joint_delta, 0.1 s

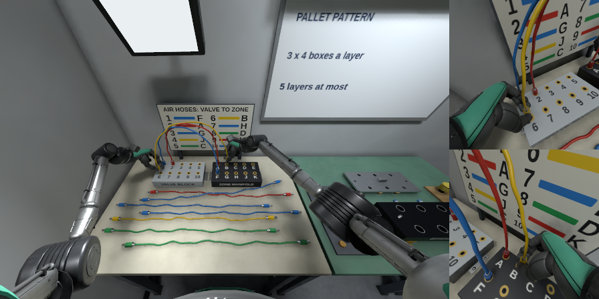R joints 51 10 -47 51 54 -46 16, 633 -13 89, -9 39 -92, 97 22 0, 7, tips 16 35 124, 24 54 125, 6 59 126, -10 43 56, -22 42 51. L joints 28 19 11 69 44 -70 -16, 576 322 91, -3 -39 -92, -100 7 0, 9, tips 15 -35 124, 24 -59 126, 7 -58 125, -10 -42 56, -22 -42 51. Torso joints 399. Base. Head 0 40. Camera 91 1 617, 76 0 -65, 0 -100 0

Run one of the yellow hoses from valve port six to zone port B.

R498498499497496505501493t500510497i499496499m500493497r500500500l501499501 L500500500497499504498491t501490497i499507498m500504498r500500501l500500500 B500500500
